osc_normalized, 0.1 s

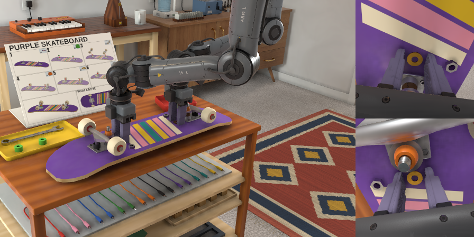R 282 15 793, 0 0 -100, -88 48 0, 32. L 396 224 793, 0 0 -100, -88 48 0, 32. Base. Camera -157 1337 1411, 29 -87 -40, -94 -33 4

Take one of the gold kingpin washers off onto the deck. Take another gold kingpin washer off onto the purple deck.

[-0.001, 0.002, 0.031, 0.000, 0.000, 0.000, 0.32, -0.002, 0.000, 0.029, 0.000, 0.000, 0.000, 0.32, 0.000, 0.000, 0.000]
